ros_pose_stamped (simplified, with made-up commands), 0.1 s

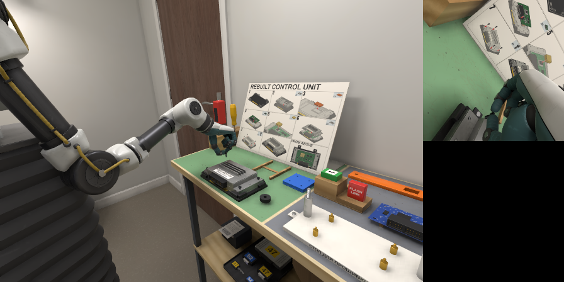R 520 -336 64, 5 -26 -96, 97 -21 11, 0, tips 17 35 106, 19 55 108, 6 43 68, -10 41 61, -22 40 55. Base. Camera -78 -693 356, 78 54 -32, 55 -83 -9
pose: {position: {x: 0.5201, y: -0.3356, z: 0.0641}, orientation: {x: 0.774, y: 0.619, z: -0.060, w: 0.118}}
gripper: {position: 0.0000}
thumb: {thumb_x: 0.0174, thumb_y: 0.0352, thumb_z: 0.1057}
index: {index_x: 0.0188, index_y: 0.0548, index_z: 0.1076}
middle: {middle_x: 0.0060, middle_y: 0.0434, middle_z: 0.0683}
ring: {ring_x: -0.0095, ring_y: 0.0410, ring_z: 0.0606}
little: {little_x: -0.0217, little_y: 0.0404, little_z: 0.0554}
base: {forward: 0.0000, left: 0.0000, turn_left: 0.000}

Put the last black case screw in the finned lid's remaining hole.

pose: {position: {x: 0.5193, y: -0.3245, z: 0.0514}, orientation: {x: 0.774, y: 0.619, z: -0.060, w: 0.118}}
thumb: {thumb_x: 0.0174, thumb_y: 0.0372, thumb_z: 0.1049}
index: {index_x: 0.0188, index_y: 0.0527, index_z: 0.1065}
middle: {middle_x: 0.0059, middle_y: 0.0435, middle_z: 0.0686}
ring: {ring_x: -0.0096, ring_y: 0.0408, ring_z: 0.0608}
little: {little_x: -0.0215, little_y: 0.0404, little_z: 0.0554}
